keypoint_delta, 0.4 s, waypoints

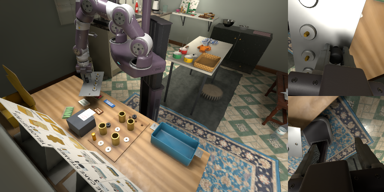R -427 514 1116, 0 100 0, -45 0 89, 80. L -360 598 858, 0 100 0, -99 0 -12, 27. Base. Camera 746, 4 64 77, 100 -6 0

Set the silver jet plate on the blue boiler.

R499500500 L499499500511499501490499498 B482534552
